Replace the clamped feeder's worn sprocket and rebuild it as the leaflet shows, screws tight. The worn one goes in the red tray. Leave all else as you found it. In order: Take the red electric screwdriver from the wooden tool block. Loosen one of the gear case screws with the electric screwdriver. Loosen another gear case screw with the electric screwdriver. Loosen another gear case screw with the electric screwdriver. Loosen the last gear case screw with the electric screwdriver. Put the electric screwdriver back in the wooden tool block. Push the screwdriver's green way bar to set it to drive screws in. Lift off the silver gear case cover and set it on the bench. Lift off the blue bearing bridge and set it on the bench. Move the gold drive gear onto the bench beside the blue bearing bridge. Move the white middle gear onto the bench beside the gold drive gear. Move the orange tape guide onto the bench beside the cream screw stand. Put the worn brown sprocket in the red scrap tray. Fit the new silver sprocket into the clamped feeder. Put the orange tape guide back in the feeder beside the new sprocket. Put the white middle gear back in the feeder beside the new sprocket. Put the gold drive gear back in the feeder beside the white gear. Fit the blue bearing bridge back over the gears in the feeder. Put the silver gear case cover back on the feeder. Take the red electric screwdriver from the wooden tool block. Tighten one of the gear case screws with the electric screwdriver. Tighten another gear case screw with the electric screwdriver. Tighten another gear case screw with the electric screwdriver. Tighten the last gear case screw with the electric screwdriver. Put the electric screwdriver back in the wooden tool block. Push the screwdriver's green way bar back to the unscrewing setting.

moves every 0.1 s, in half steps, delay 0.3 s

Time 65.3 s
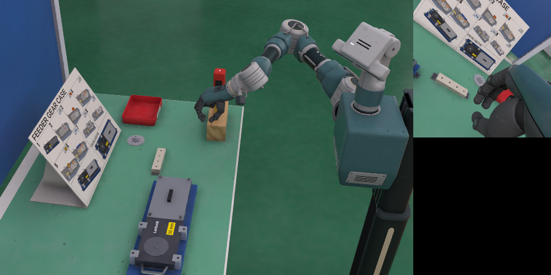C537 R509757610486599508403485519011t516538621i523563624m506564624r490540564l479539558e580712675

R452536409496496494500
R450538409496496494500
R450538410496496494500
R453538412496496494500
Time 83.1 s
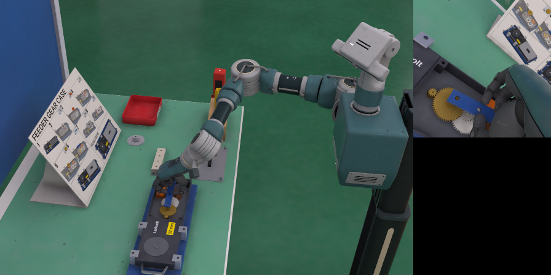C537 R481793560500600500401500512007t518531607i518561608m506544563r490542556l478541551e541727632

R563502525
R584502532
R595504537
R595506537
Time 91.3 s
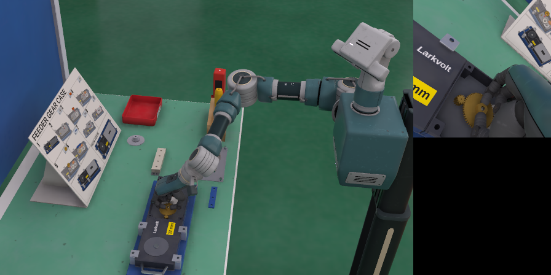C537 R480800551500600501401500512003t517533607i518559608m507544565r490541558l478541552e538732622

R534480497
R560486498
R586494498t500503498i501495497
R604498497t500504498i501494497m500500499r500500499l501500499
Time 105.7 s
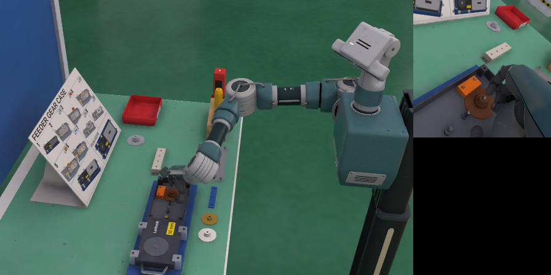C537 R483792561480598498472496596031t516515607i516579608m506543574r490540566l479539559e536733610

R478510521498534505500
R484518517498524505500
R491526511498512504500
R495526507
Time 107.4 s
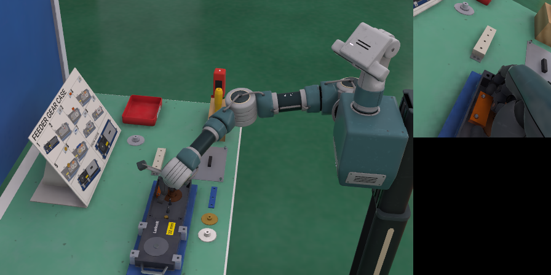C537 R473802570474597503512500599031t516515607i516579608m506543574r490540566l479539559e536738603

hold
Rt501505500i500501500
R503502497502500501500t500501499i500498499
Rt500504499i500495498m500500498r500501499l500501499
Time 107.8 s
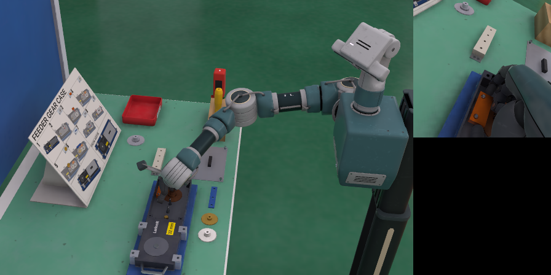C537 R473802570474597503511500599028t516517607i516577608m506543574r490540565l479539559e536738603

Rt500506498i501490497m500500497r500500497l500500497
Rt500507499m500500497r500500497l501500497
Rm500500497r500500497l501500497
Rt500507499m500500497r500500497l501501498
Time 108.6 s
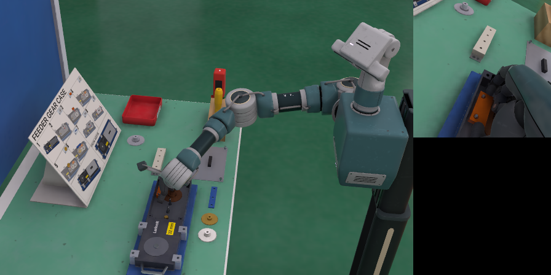C537 R474802570474597503512500599025t516519606i516576607m506544570r490540561l479539555e536738603

R502492496
R502486496m500500497l500501498
R502480496500500500500
R503478499t501507498m500501498r499501499l500501499
R503478499
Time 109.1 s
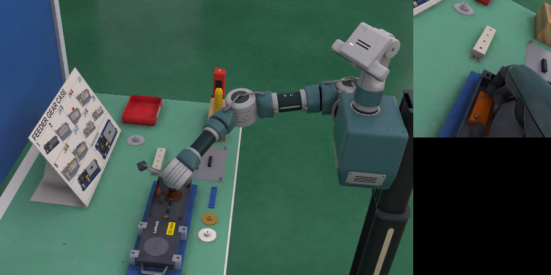C537 R474802570474597503512500599025t516519606i516576607m506544565r490541558l479540552e536738603

R501480498
R501480498i501492498r500502499
R503476499
R503476499
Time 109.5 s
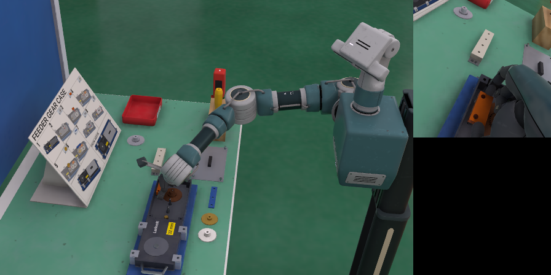C537 R474798570474597503511500599025t516519606i516576607m506544563r490542557l478541551e536735604

R502480501
R502488501
hold
hold
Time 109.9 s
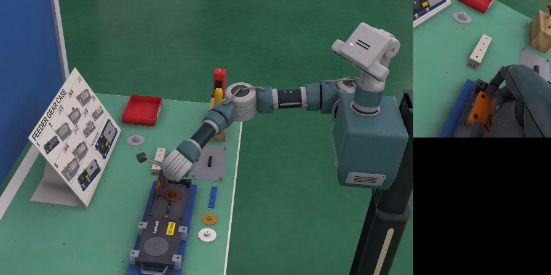C537 R474793570474597503511500599026t517520606i516576607m506545563r490543556l478541551e536733604

hold
R507500518500494500500
R511500544500486500500
R518500573500478500500
R523502593500472500500
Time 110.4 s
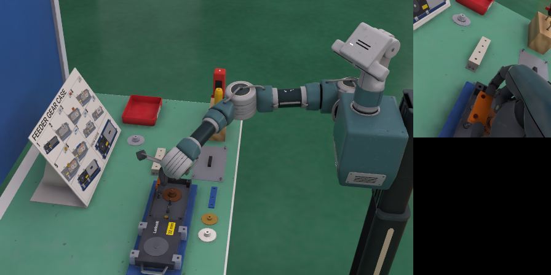C537 R474792570474597503512500599026t517520606i516576607m506545563r490543556l478541551e536732604

R524504604500468500500
R524504604500468500500
R525504598500468500500
R521510586501472498500
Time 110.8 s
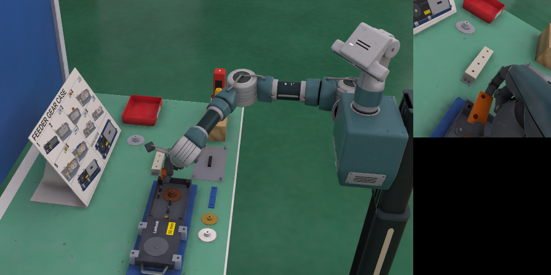C537 R477792585474597499496500600026t517520606i516576607m506545563r490543556l478541551e539730624

R514524558501482498500
R507540529500490500500
R505550509
R502550501
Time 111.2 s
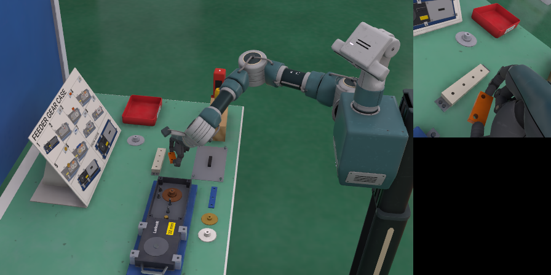C537 R482794606475597493473500596025t517520606i516576607m506545563r490543556l478541551e549727648

R501540498
R503530499
R503520497
R503512497t500505499i501494499
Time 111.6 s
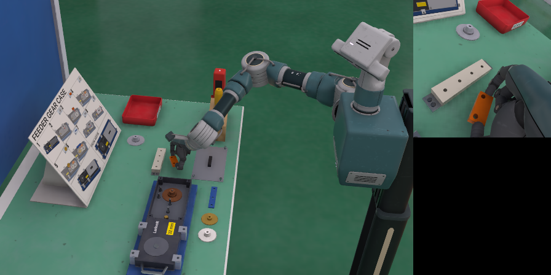C537 R482804610476597492468500595025t517520606i516576607m506545563r490543556l478541551e552731651

R501504498t500502500i500498500
Rt500499500i500501500
Rt499499501i500501500
Rt499498501i500502500
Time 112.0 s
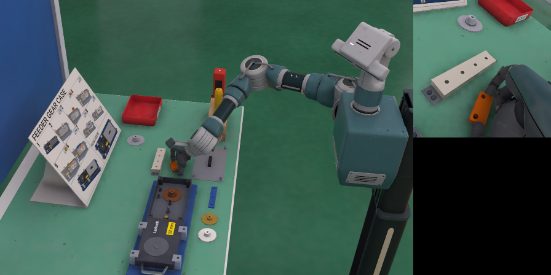C537 R483809610476597492469500595026t517519606i516576607m506545563r490543556l478541551e551734650

Rt500498501i500502501
hold
Rt500499500m500500501r500499501l500500501
Rt500499500m500499505r500498504l500500503
Rm500498507r500499503l500499503
Rt500499500m500499507r500498506l501498505
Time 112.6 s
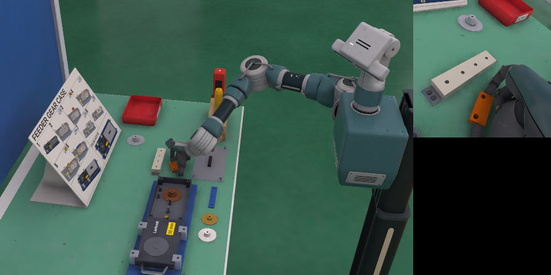C537 R483809610476597492469500595030t516517608i516579608m506545563r490543556l478541551e551734650

Rm500500506r500500504l500499503
Rm500501504r500500504l500500503
R501496498r500500502l500500502
R501484498m500500501r500500502
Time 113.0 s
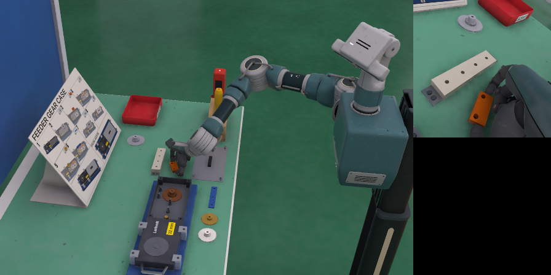C537 R483809610476597492469500595030t516515607i516579608m506543570r490541561l478540556e551734650

R503472499m500500501r500500502l501500501
R503464499r500500502l501500501
R503464497r500499501
R502464496
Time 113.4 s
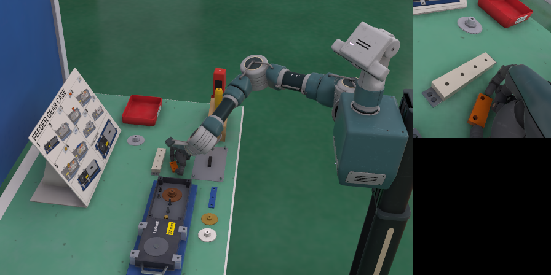C537 R482807610475597492469500595031t516515607i516579608m506544574r490541564l478540558e551733650

R502464496l500499501
R502464495
R501464487500498500500t500502499i500497499
R500472480503488499500t501508499i501492499
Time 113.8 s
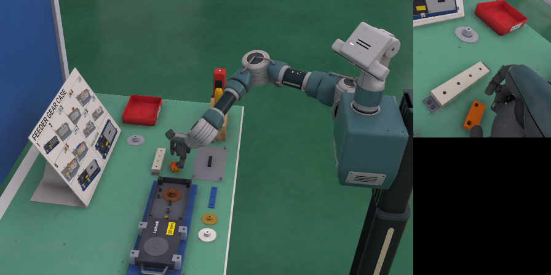C537 R483800610475597492469500595031t516515607i516579608m506544574r490540566l479540559e552730652

R501480472506474496500t501511499i501489499
R501488463507468494500t500505500i500499500
R501494457507466494500t500501499i500498499m500500499r500500499l500501499
R500498454507464494500t500499500i500496500m500500501r500500501l501500500
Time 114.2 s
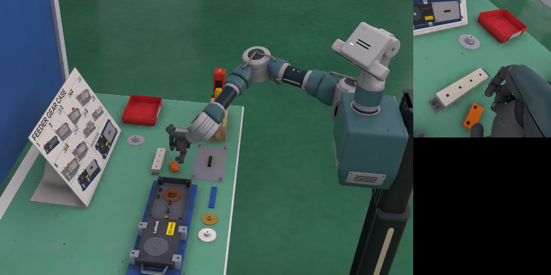C537 R482793607477597491463499593024t517520607i517574608m506544574r490540566l479539560e552726652

R500498454509462495500i500495500m500500501
R500498454508464497500t500503500r500500501
R501498452506464496500t500501500i500499500m500500499
R501500452507464494500t501504499i501496499m500500498r500500498l500501498
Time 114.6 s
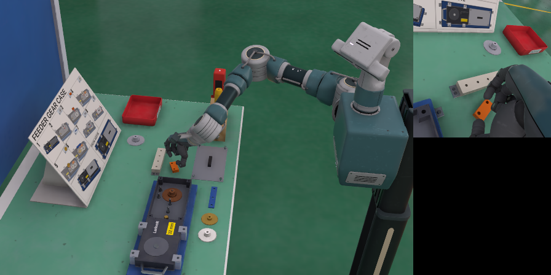C537 R482792599484598491439497579018t517523606i517569607m506544574r490540566l479539559e550724650

R501500452507464494500t500502500i500499500m500500499r500500499l500501500
R498498454507464494500t500502499i500497499
R500498454507464494500t500501500i500501500m500500501r500500501l500500501
R501498452507464494500
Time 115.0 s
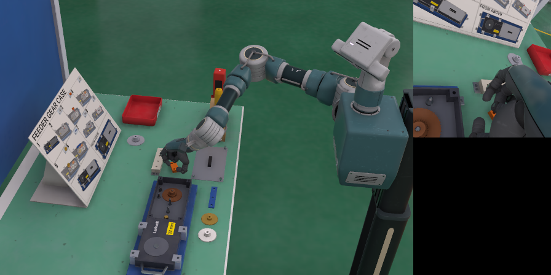C537 R482792589490599493420496560013t517526606i518566607m506543573r490540566l479539559e548722647

R501498452506464496500t500500501
R501502457506464496500
R502508461507466494500
R501514468504474495500
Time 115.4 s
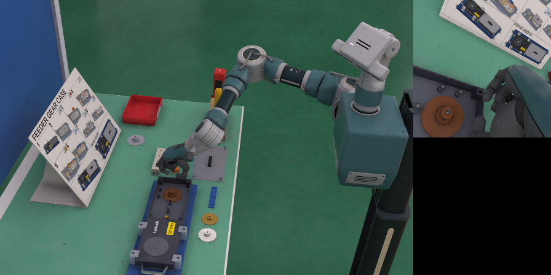C537 R482792579496600496406497535012t517528606i518566607m506543574r490540566l479540560e546721643

R500522474503484499500
R502524486
R503520493500498500500
R502510496
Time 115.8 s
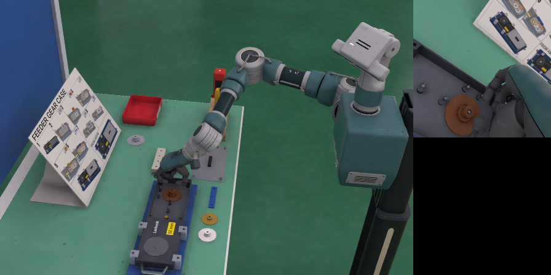C537 R482795572500600500401500514012t517527607i518566607m506543574r490540566l479539560e544721639

hold
hold
R503500499
hold
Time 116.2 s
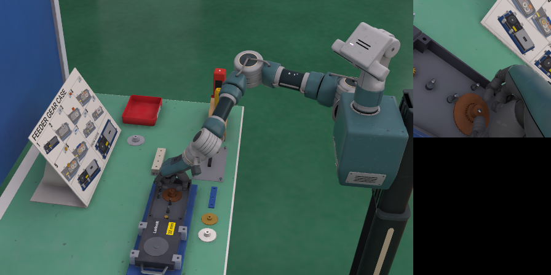C537 R482798570500600500401500512012t517527607i518566607m506543574r490540566l479539560e544723638

R503506499
R503512499
R503514499
R501512498
R501506498
R503502499
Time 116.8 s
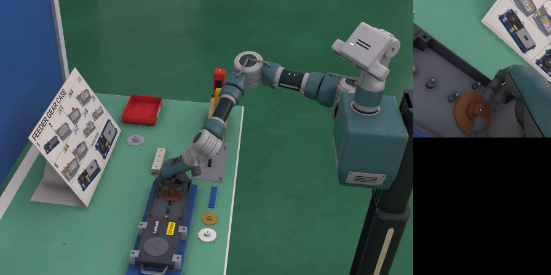C537 R482800570500600500401500512012t517527607i518566607m506543574r490540566l479539560e544724638

Rt501503500i500498501
Rt500505500i500496501
Ri500495501
Rt500503500i500495500
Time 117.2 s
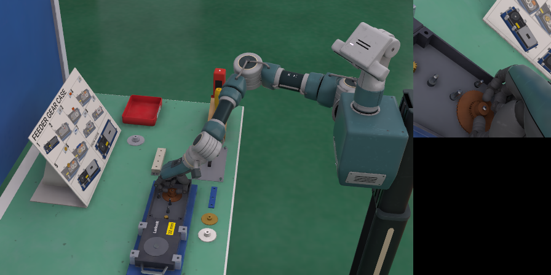C537 R482802570500600500401500512012t517527607i518566607m506543574r490540566l479539560e544725638

Rt500497500i501494500
Rt500498499i500498499
Rt501502498i501496497m500500499r500500498l500500499
Rt501507497i501494496m500500497r500500497l500500497
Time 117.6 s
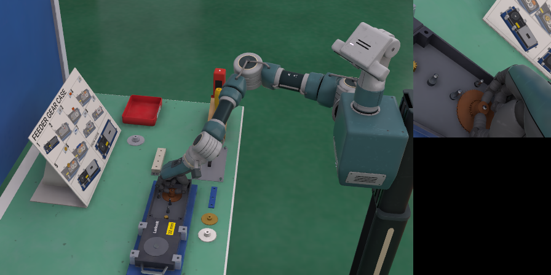C537 R482802571500600500401500512006t517531607i518561609m506543574r490540566l479539560e544725638

Rl501500497
Rt500507497i501492496m500500497r500500497
Rm500500497r500500497l501501498
Rm500500497l500500498
R501498498i502491496m500500497r500500497l500500498
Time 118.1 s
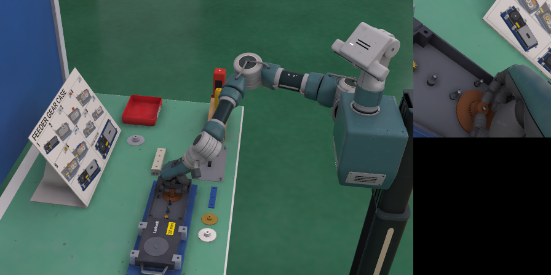C537 R482802571500600500401500512005t518532606i518560608m506543572r490540564l479540557e544725638

Rm500500497l500500498
Rm500500497r500501497l500501498
R501494498
R502488496m500501497r500501498l500501498
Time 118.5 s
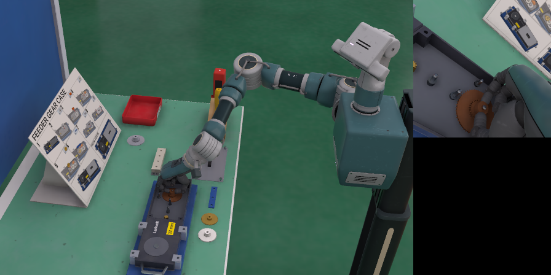C537 R482802571500600500401500512004t517532606i518560608m506543568r490540561l479540555e544725638

R502482496
R502478496
R502478496m500501499r499501499l500501499
R501480498
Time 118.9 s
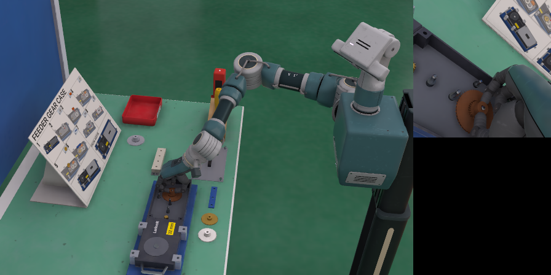C537 R482801571500600500401500512004t517532606i519560608m506544565r490541558l479541553e544724638

R503478499
R503474499t501506497r500502499
R503474514500506500500
R505478544500516500500
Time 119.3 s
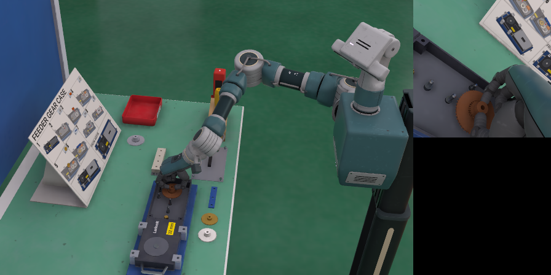C537 R482797571500600500401500512005t517532606i519560608m506545563r490541556l478542551e544722638

R506482572500524500500
R507484595500532500500
R508486606501536498500
R509486609503538499500
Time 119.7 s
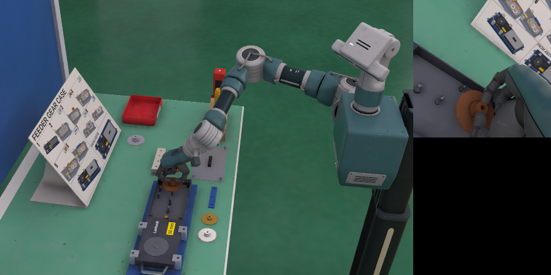C537 R483791575500600500401500517005t518532606i519560608m506545563r490543556l478542551e546719642

R508486606502538501500
R508486606500536500500
R509486609500536500500
R509486609500536500500
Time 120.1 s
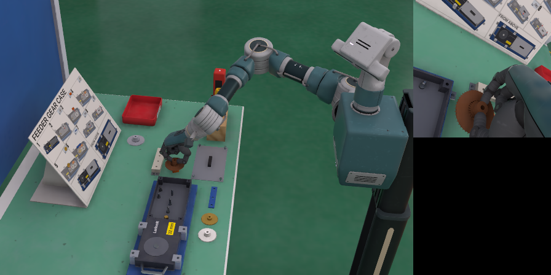C537 R484788598500600500409500542005t518532606i519560608m506545563r490543556l478542551e553718653

R508486602501536498500
R505488587503530499500
R503490567502524501500e521496518
R505492548502518501500e513492510
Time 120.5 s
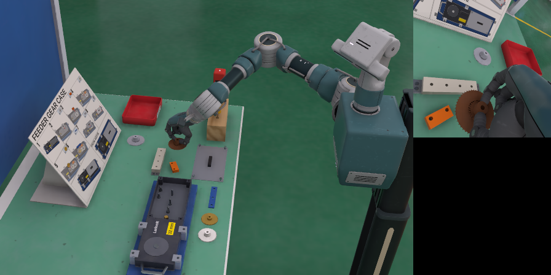C537 R486786622500600499424500565005t518532606i519560608m506545563r490543556l478542551e562717663

R504494526500510500500
R503496508
hold
R502498496502500501500
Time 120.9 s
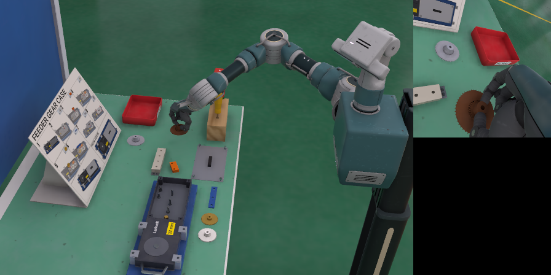C537 R487784638500600500438500578005t518532606i519560608m506545563r490543556l478542551e567716667

hold
hold
B503501500
B510503500
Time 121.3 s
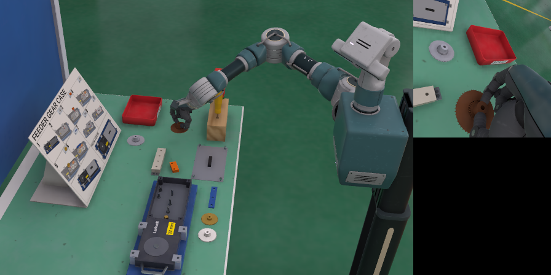C537 R487784639500600500439500579005t518532606i519560608m506545563r490543556l478542551e568716668

B520507500
B530511500
B538514500
B544516500
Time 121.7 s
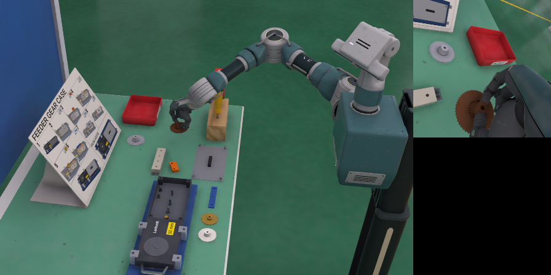C537 R486784639500600500439500579005t518532606i519560608m506545563r490543556l478542551e566716667

B546516500
B546516499
B542515499
B537514500
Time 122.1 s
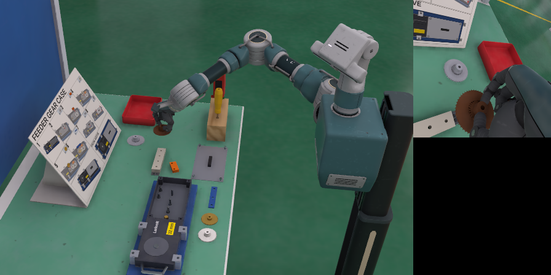C537 R469784635500600500439500579005t518532606i519560608m506545563r490543556l478542551e549716663

B529511500
B520507500
B509503500
hold
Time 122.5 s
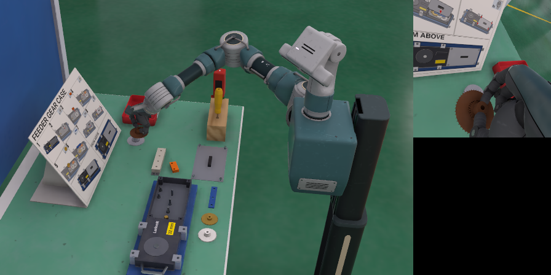C537 R449784630500600500439500579005t518532606i519560608m506545563r490543556l478542551e531716659

hold
hold
hold
hold
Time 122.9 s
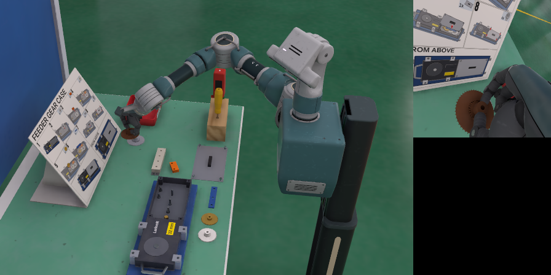C537 R444784629500600500439500579005t518532606i519560608m506545563r490543556l478542551e525716658

hold
hold
R509494519500508500500
R511490544500516500500
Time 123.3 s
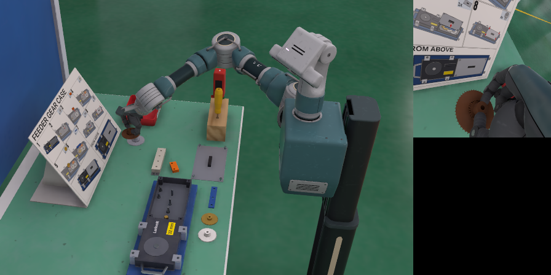C537 R444784629500600500439500579005t518532606i519560608m506545563r490543556l478542551e525716657

R517486566500522500500
R521484581500528500500
R524482591500532500500
R525480594500532500500
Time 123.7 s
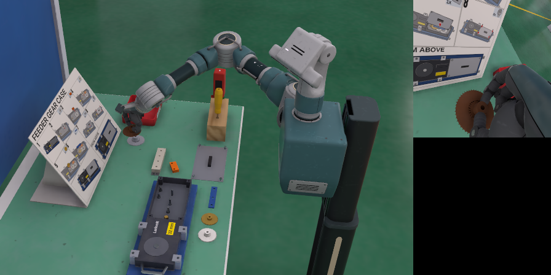C537 R445783634500600500444500583005t518532606i519560608m506545563r490543556l478542551e527716659

R525480594500532500500
R525482594502532501500
R523482593502532501500
R524482591500534500500
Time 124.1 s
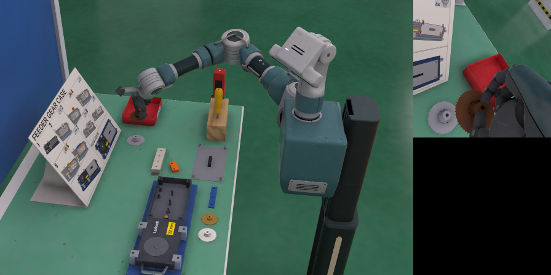C537 R450780653500600500464500593005t518532606i519560608m506545563r490543556l478542551e534716664

R525482592500534500500e513494506
R524482589500532500500
R521482577502526501500
R517488562503522499500
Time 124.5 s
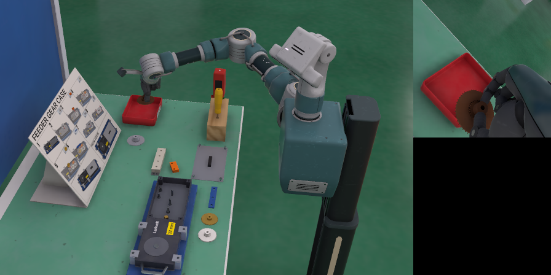C537 R455776674500600500488500599005t518532606i519560608m506545563r490543556l478542551e539716667

R511490544503516499500
R510492528500510500500
R508494512
R504496502502502501500
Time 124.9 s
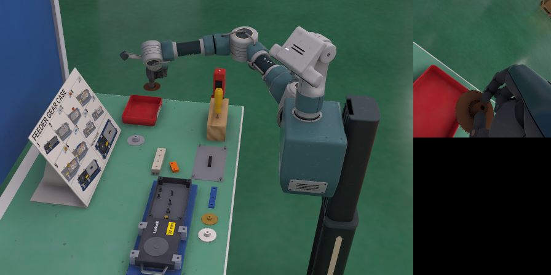C537 R459774692500600500509500600005t518532606i519560608m506545563r490543556l478542551e541716667

hold
R502498496
hold
hold
